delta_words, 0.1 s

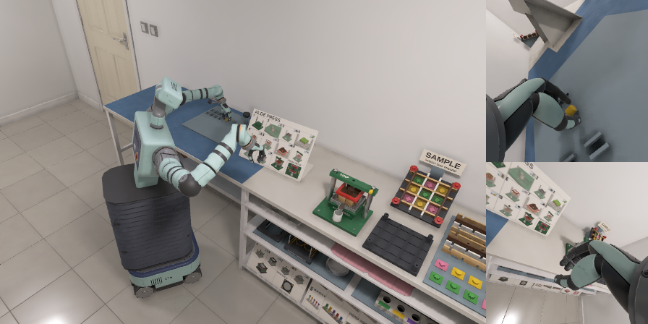R 85 927 1226, 0 100 -1, 90 1 43, 17, tips 13 24 105, 20 54 105, 5 54 105. L -82 1212 2074, 0 100 0, -77 -1 63, 16, tips 13 -20 104, 13 -60 105, 5 -37 62. Base. Camera 1240, 2 61 79, 100 -3 0

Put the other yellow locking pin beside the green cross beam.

R open 1t500500500 L right 0 close 5t500496500i500504500m500500500 B500500500
